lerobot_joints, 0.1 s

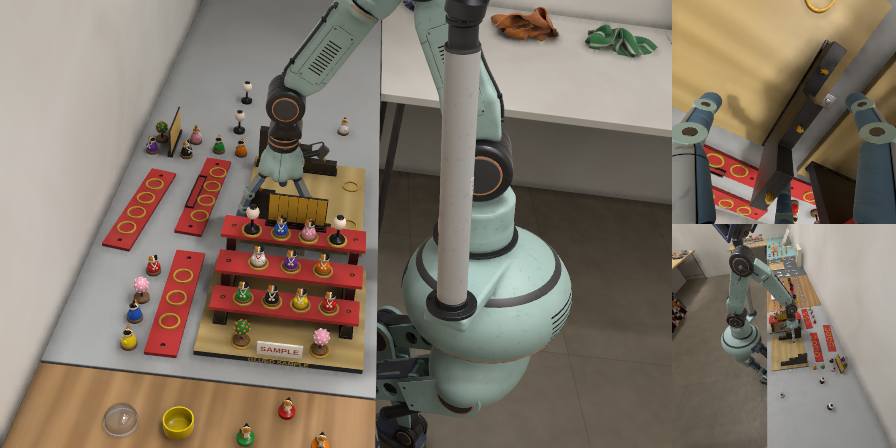R joints -24 11 130 -10 30 -87, 302 143 817, 0 -1 -100, -49 87 -1, 142, tips 0 -83 146, 71 41 146, -71 41 147. Torso joints 171. Base. Camera -382 1190 1808, 36 -69 -63, -83 -54 11
{"j1.pos": -24.2, "j2.pos": 11.0, "j3.pos": 129.9, "j4.pos": -10.0, "j5.pos": 29.8, "j6.pos": -87.0, "grip.pos": 100, "thumb_x.pos": 0.0, "thumb_y.pos": -82.6, "thumb_z.pos": 146.2, "index_x.pos": 70.8, "index_y.pos": 41.1, "index_z.pos": 146.5, "middle_x.pos": -70.5, "middle_y.pos": 41.1, "middle_z.pos": 146.7, "t1.pos": 171.2, "forward.pos": 0.0, "left.pos": 0.0, "turn_left.pos": 0.0}

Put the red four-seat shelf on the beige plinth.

{"j1.pos": -24.2, "j2.pos": 11.0, "j3.pos": 130.0, "j4.pos": -10.1, "j5.pos": 29.8, "j6.pos": -86.9, "grip.pos": 100, "thumb_x.pos": 0.0, "thumb_y.pos": -81.6, "thumb_z.pos": 146.2, "index_x.pos": 70.9, "index_y.pos": 41.4, "index_z.pos": 146.4, "middle_x.pos": -70.5, "middle_y.pos": 40.9, "middle_z.pos": 146.9, "t1.pos": 171.2, "forward.pos": -0.1, "left.pos": -0.1, "turn_left.pos": 0.0}
